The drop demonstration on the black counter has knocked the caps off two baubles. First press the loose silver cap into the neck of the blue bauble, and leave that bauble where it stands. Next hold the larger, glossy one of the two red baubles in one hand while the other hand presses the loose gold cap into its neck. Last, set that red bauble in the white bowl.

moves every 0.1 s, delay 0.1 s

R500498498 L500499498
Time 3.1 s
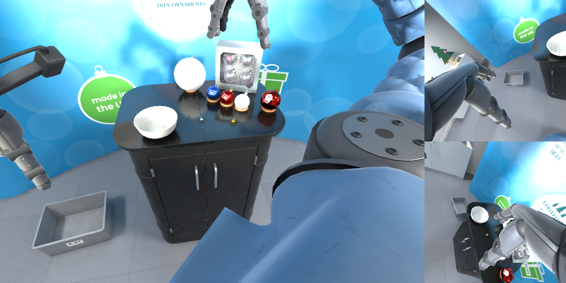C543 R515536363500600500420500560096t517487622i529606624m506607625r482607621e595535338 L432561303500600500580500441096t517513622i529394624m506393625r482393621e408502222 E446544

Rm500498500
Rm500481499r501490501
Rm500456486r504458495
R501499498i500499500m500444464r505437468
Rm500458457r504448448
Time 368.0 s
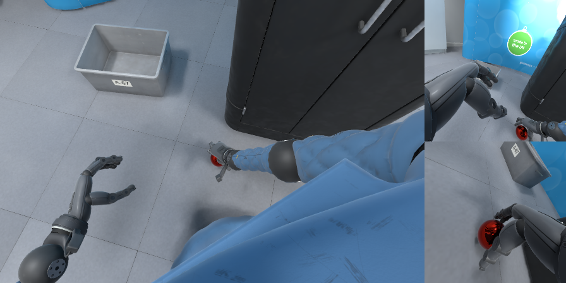C568 R513728318514599498437510577096t517487621i529606623m506607624r487540567e544607280 L446633280565558548550515415063t517493623i527414625m506414625r484413621e419595160 E470569

R508502490e508503497
R509501490499500499500e511503498
R509501490499500499500t499505502i500496502m500496501e511503498
R510502490499500499500t500506502i500495502m500497501e510503497
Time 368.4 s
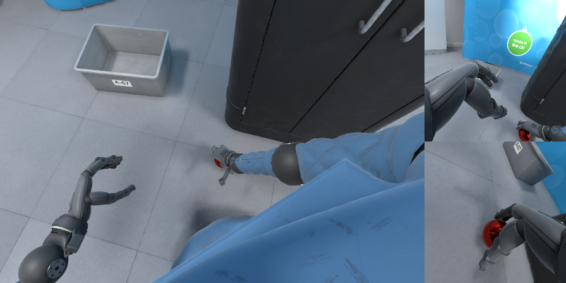C568 R516730314515599496438512577096t517487621i529606623m506608624r487540567e547608279 L446632280565558548550515415063t517493623i527414625m506414625r484413621e419595160 E470569

R510503488t500511503i499493502m500494501r500500499e509503496
R510503488498500499500t500515503i499491502m500491501r500500497
R509503489t500515503i499490503m500491501
R507502493498500499500t500515502i499490502m500491501r500500497
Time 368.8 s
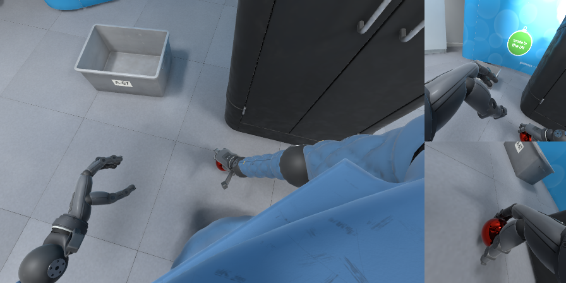C568 R518731311516599496438513577089t517497625i529602625m506604625r487540564e552609278 L446633280565558548550515415063t517493623i527414625m506414625r484413621e419595160 E470569

Rt500513502i499491502m500494501r500500497
Rt500510501i499490502
Rt499510500i499489501m500492500r500500497
hold
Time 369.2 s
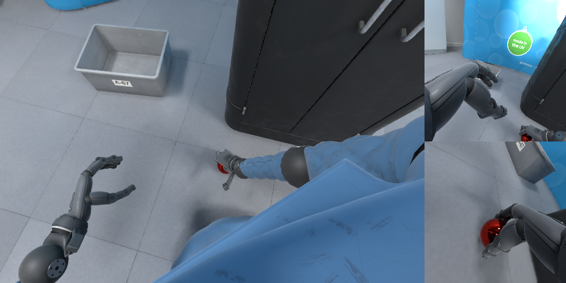C568 R519731310516599496438514577076t518506626i528598626m506599625r487540561e552609278 L446633280565559548550515415063t517493623i527414625m506414625r484413621e419595160 E470569

Rt499511500r500501498
Rt500513500m500493500r500501498
hold
R501498497t500514499i500492500r500501498
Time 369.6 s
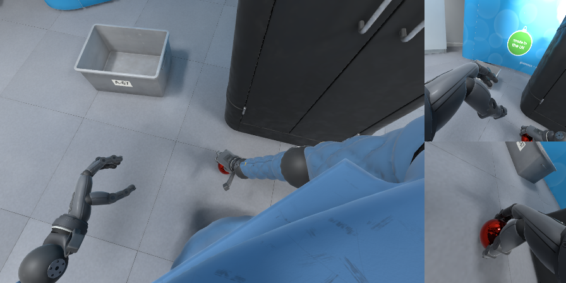C568 R520732310516599495438514577073t517505626i528594626m506596625r487541558e552609278 L446633280565558548550515415063t517493623i527414625m506414625r484413621e419595160 E470569

R499497493499500500500e511502496
R500492497e522504492
R502484505501501500500t499517499i500492500m500493499r500501499e532503494
R502479506e536500499
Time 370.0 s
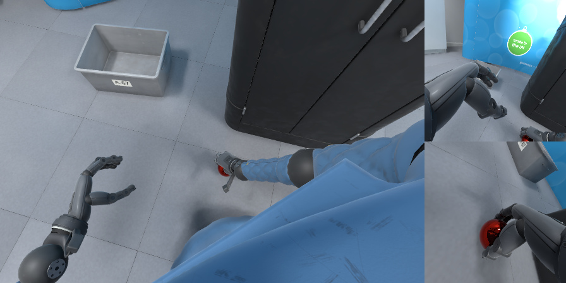C568 R517730309516598494437515576073t518504625i528593625m506595625r486542557e555610277 L444632280565558549550515415063t517493623i527414625m506414625r484413621e418595160 E470569

R499474499t499519499i500491500
R498468496500499500500
R497463494
R496458493
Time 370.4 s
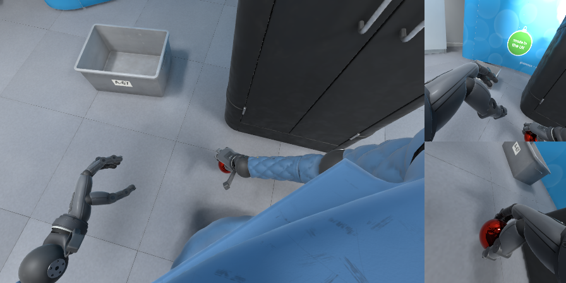C568 R520720309517598495438514577073t518504625i528593625m506594625r486543556e575609276 L446633280565558548550515415063t517493623i527414625m506414625r484413621e419595160 E470569

R494454492
R492453490e523491507
R489455487e517493506
R486457484e510496502
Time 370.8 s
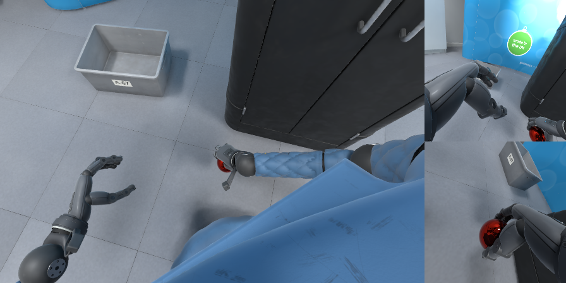C568 R518701305517598495438514577073t518504625i528593625m506594625r486543556e589605277 L446633280565558548550515415063t517493623i527414625m506414625r484413621e419595160 E470569

R484458481
R483458480t498519499i500491501
R483459480
R483460481
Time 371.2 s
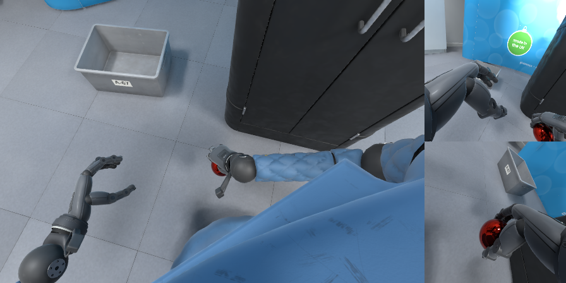C568 R511682297517598495438514577073t518504625i528593625m506594625r486543556e593604276 L446633280565558548550515415063t517493623i527414625m506414625r484413621e419595160 E470569

R485462481e492504498
R488470485
R491479490t497519499i500492500
R496489495i500492500
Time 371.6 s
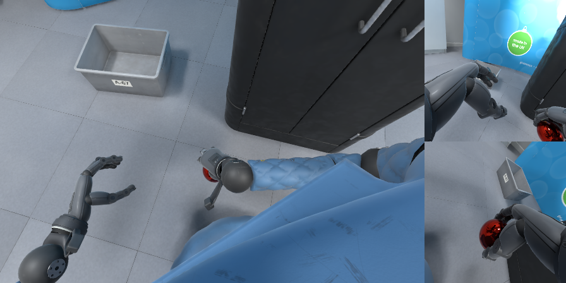C568 R504666289516599495438514577073t518504624i528593625m506594625r486543556e591606275 L446633280565559548550515415063t517493623i527414625m506414625r484413621e419595160 E470569

Ri500492500
Ri501492501
Ri501492501
Ri501492501
R500497500i501492501 L500496500e499498501
R500493500i501492500e499496493 L500492500e499495501
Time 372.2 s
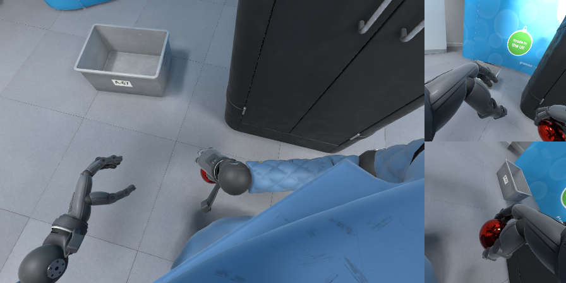C568 R503664288517598495438514577073t517504624i528593625m506594625r486543556e590606274 L446632280565559548550515415063t517493623i527414625m506414625r484413621e419595160 E470569

R500489500i501492500e499494488 L500489500501500501500e500492501
R500487500i501492500e499491489 L501487499e500490501
R500484500i501492501e498487491 L501484499e500486501
R500481500i501492501e499483491 L500481500e499483501
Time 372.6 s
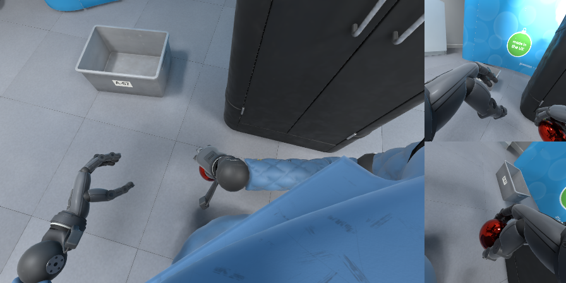C569 R496666289517598495436514576073t517504624i528593625m506594625r486543556e583609272 L439634278563558551552517416063t517493623i527414625m506414625r484413621e416598158 E470569

R500478500i501492501e498481490 L500477500e500481502
R500476499i501492501e499481490 L501475499e500480501
R500473500501500500500i501492500e499481491 L501473499e501481500
R501474500i501492500e499481492 L500474500e501481500
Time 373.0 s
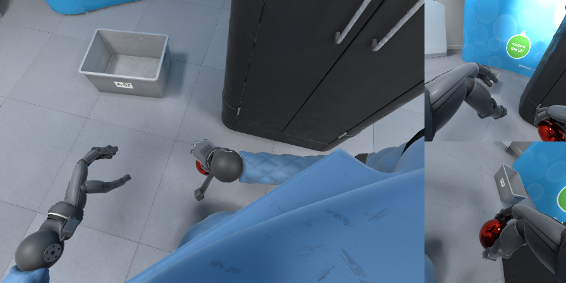C569 R497661294516599495437514577073t517504624i528593625m506594625r486544556e583606271 L440629285564558549550516415063t517493623i527414625m506414625r484413621e414594164 E470569

R500477500i501492500e499481493 L500477500e500481501
R500478500i501492501e498481494 L501478500e500481501
R500478499i501492501e499481495 L501478500e500480501
R501478500i501492501e499480495 L501478499e499480501
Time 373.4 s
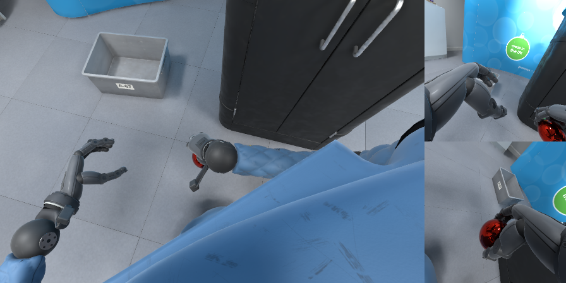C569 R499659300517599496437514577073t517504624i528593625m506594625r486544556e585605274 L442627291564559549550516415063t517493623i527414625m506414625r484413621e417594170 E470569

R501480500i501492501e499480495 L500480499e499480501
R500479499i501492501e499480495 L500479500e500480501
R500478499i501492500e498480495 L501477500e500480501
R500479500i501492500e499480495 L501478499e500479501
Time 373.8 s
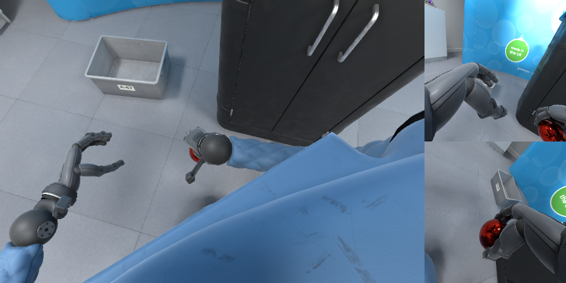C569 R491664303517599496437514576073t517504624i528593625m506594625r486544556e577611275 L434633294564559550551516415063t517493623i527414625m506414625r484413621e410600173 E470569

R501478500i501492500e499480495 L500478499e500479501
R501478500i501492501e499480495 L500479500e499479502
R500479500i501492501e498480496 L501480500e499479502
R500480499i501492501e498480496 L501479500e500479501
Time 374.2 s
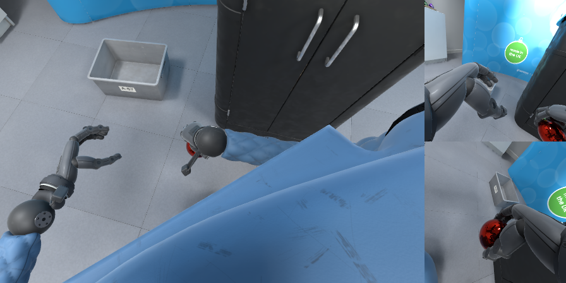C569 R487662307517599496437514576073t517504624i528593625m506594625r486544556e572610276 L430631297564559550551516416063t517493623i527414625m506414625r484413621e406598176 E470569

R500478499i501492501e499480496 L500477499e500479501
R501478500i501492501e499480496 L501478499e500479501
R501479500i501492500e499480496 L501480500e500479502
R501480500i501492500e498480496 L501480500e500479502
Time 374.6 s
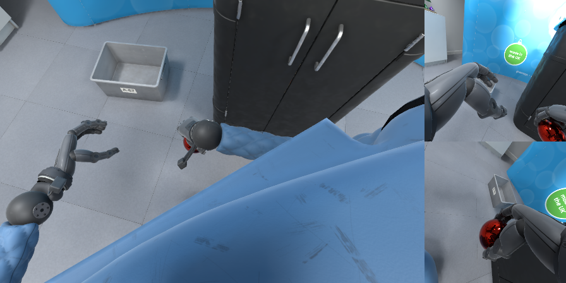C569 R483664314517599496437514576073t517504624i528593625m506594625r486544556e568611281 L426633304564559550551516415063t517493623i527414625m506414625r484413621e402599183 E470569

R500480499i501492500e498480496 L500479499e499479501
R500479499i501492501e498480496 L500478499e500479501
R501479499i501492501e498480496 L501479500e500479502
R501479499i501492501e499480496 L501479500e499478502
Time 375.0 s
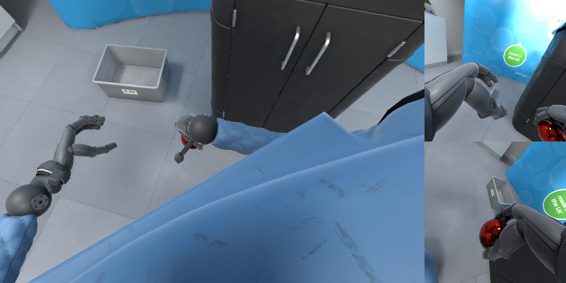C569 R481662314517599496437514577073t517504624i528593625m506594625r486544556e565609279 L424631304564559550551516415063t517493623i527414625m506414625r484413621e400596183 E470569

R500479500i501492501e498480497 L501479499e500478501
R500479500i501492500e498479497 L501480499e500478501
R501479500i501492500e498479496 L501479500e500478502
R501478500i501492500e498479496 L500478500e500478502
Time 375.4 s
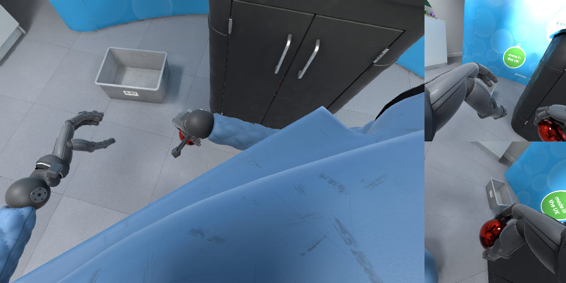C569 R483664320517599496437514576073t517504624i528592625m506594625r486544556e567610285 L426633311564559550551516416063t517493623i527414625m506414625r484413621e402597190 E470569

R500479499i501492501e498479497 L500478499e500478501
R500478499i501492501e498480497 L501477499e500478501
R501479499i501492501e498480496 L501479500e499478502
R501479499i501492501e498480496 L501479500e499478502
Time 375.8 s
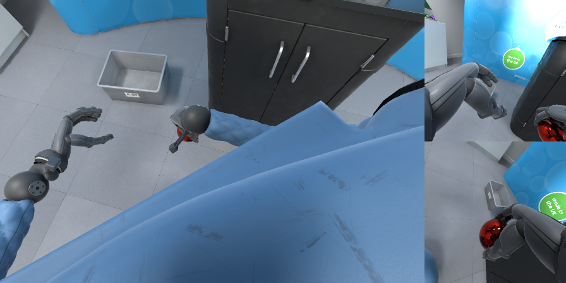C569 R477664323517599496437514577073t517504624i528593625m506594625r486544556e560610285 L420632314564559549550516415063t517493623i527414625m506414625r484413621e396596193 E470569

R501480500i502492501m499493500e498480497 L501480499e500478501
R501480500i502492501m499493500e498480497 L501480499e500478501
R501479499499500500500i502492500m499494500e497480496 L501479499e500478502
R500478499i502492500e497480496 L501478500e500478502
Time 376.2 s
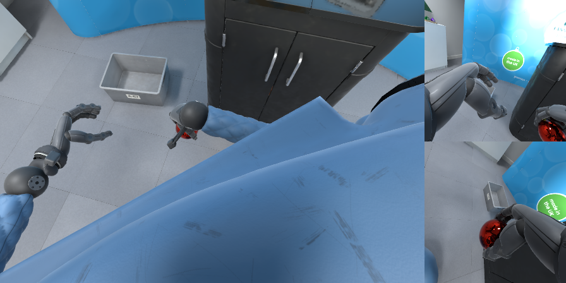C568 R477664334517598496436514576073t517504624i528593625m506594625r486544556e559610294 L419632324564559550551516416063t517493623i527414625m506414625r484413621e397595203 E470569

R500479500i502492500e497480496 L501479500e500478502
R501481500i502492501m499493500e498480495 L501481499e500478502
R501483499i502492501m499493500e498480495 L501483499e499477502
R501486499i502492501m499493500e497482495 L500486500e499479503
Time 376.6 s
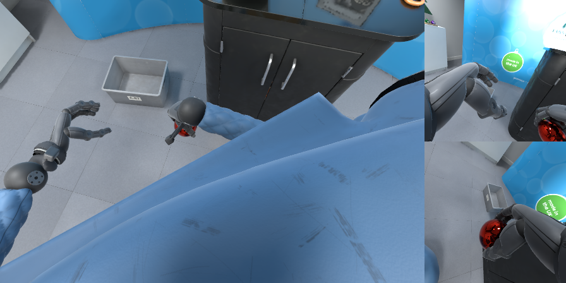C569 R477667329517598495437515576073t517504624i528593625m506594625r486544556e559612287 L420635319564559550551516415063t517493623i527414625m506414625r484413621e396597199 E470569

R501490499i502492501m499494500e497488496 L500490499499500500500e499486502
R501493499i502492500m499494499e498494497 L501492499e500493501
R501496500i502492500m499494499e498498497 Le500497501
Ri502492500m499494499
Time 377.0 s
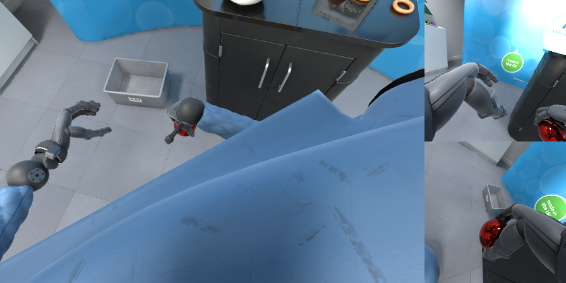C569 R474667330517598495436515576073t517504624i528592625m506594625r486544556e556611288 L417635321564559550552515416063t517493623i527414625m506414625r484413621e395595201 E470569

Ri502492501m499494500 L501498500
Ri502492501m499493500
Ri502492501m499493500
Ri502492501m499493500
R501494500i502492501m499494500e497498496 L501494499e500497500
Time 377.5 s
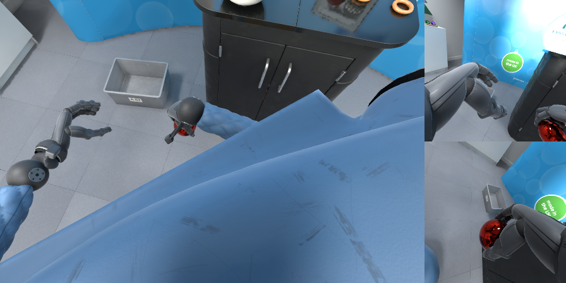C569 R478665331517598495437515576073t517504624i528593625m506594625r486544556e559609287 L421634321564559549551516415063t517493623i527414625m506414625r484413621e398593202 E470569

R500487500i502492501m499494500e494492489 L501487499e501489500
R500479499i502492501m499493500e492484486 L501479499e501482500
R501475499i502492500m499493499e493481486 L501474499e502479500
R501475499i502492500m499493499e493481488 L501475500e502480500
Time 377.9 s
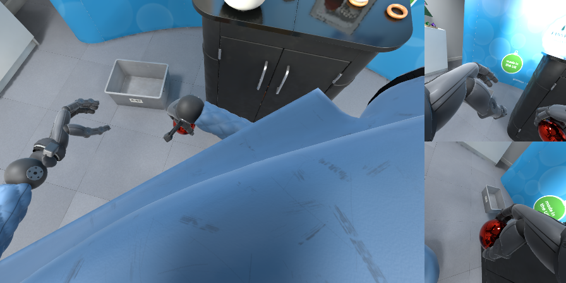C569 R477667328517598495437515576073t517504624i528593625m506594625r486544557e556614280 L420635319564559549551516415063t517493623i527414625m506414625r484413621e396597200 E470569

R501479500i502493500m499494499e493481489 L502479500e502480501
R501486500i502493501m499494500e492481489 L501486500e500480502
Ri502492501m499494500e493490491 L501494499e500489502
Ri502492501m499494500 L501498499e500498501
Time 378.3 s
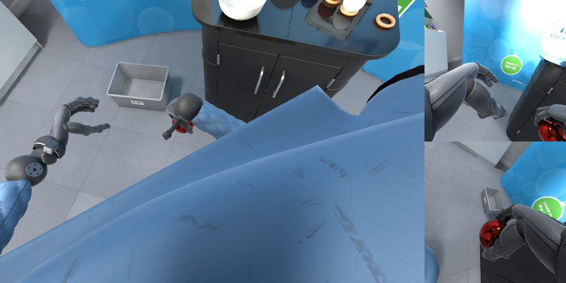C569 R475668332517598495437515576073t517504624i528593625m506595625r486544556e551614278 L418637323564559549551516415063t517493623i527414625m506414625r484413621e395597203 E470569

Ri502492501m499493500 Le500501500
Ri502492501m499493500
Ri502492501m499493500
Ri502493500m499494499 E497497
Ri502493500m499494499 E480479
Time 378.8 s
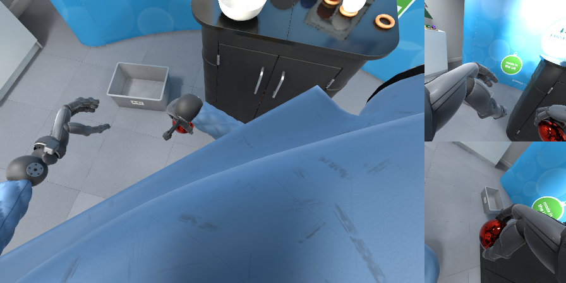C569 R475669332517598495437515576073t517504624i528593625m506594625r486544556e550614277 L418637323564559549551516415063t517493623i527414625m506414625r484413621e395597203 E470569

R501498500i502493500m499494499 E453450
Ri502492501m499493500 E428424
Ri502492500m499493500 E418414
Ri502492500m499493500 E429426
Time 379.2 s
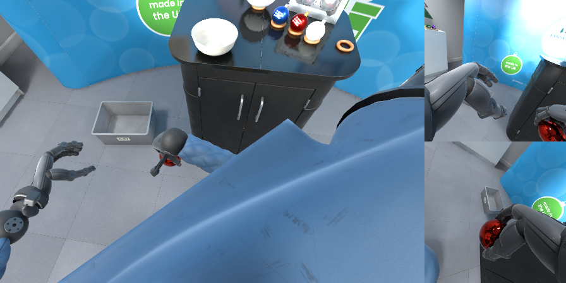C562 R463669326517598497428515568073t517504624i528593625m506594624r486544556e545615281 L408638310557559557561516422063t517493623i527414625m506414625r484413621e400598189 E461559

Ri502493501m499494500 E456454
Ri502493501m499494500
Ri502492501m499493500
Ri502492501m499493500
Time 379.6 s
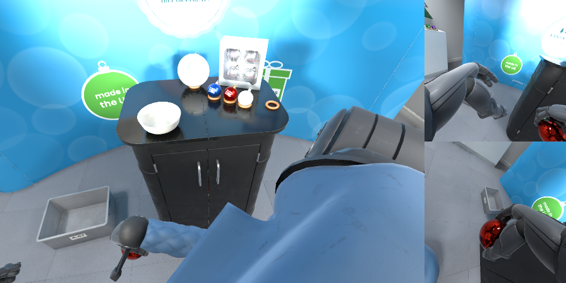C544 R441677310517598502413515546073t517504624i528593625m506595625r486544557e531623288 L392646280540559570579516441063t517493623i527414625m506414625r484413621e416605161 E447544

Ri502492501m499493500
Ri502493501m498493500
Ri502493500m498494499
R501495500i502493500m498494499
R501483503500501500500i502493500m498493499e501499513
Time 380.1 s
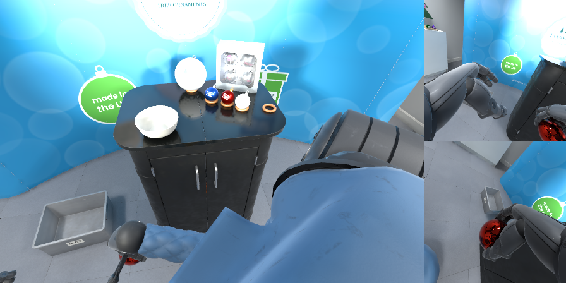C543 R440677309517598502412515545073t517504624i528593625m506594625r486544557e531623289 L391646278539559571580516442063t517493623i527414625m506414625r484413621e417605160 E446544

R501470506500503501500t499520500i502492501m498493500e501497527
R501458508500504501500i502492501m498493500e499494536
R502451508500504501500i502492501m498493500e496490541
R502448509499504500500i502492501m498493500e492490533
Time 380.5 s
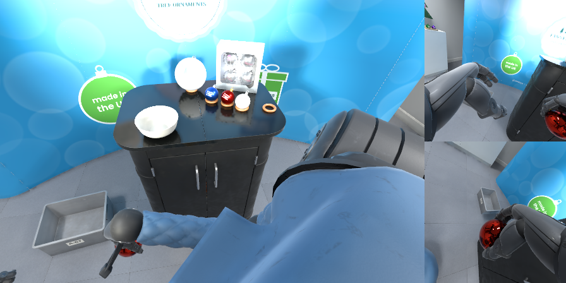C543 R440662312516599502414513549073t517504625i528593625m506595625r486544557e531621299 L391646278539559571580516442063t517493623i527414625m506414625r484413621e417605160 E446544

R502448509499504500500i502492500m498493500e487493519
R501448508500504501500i502492500m498493500
R501448509500504501500i502492500m498493499
R501448511500504500500i502492501m498493500
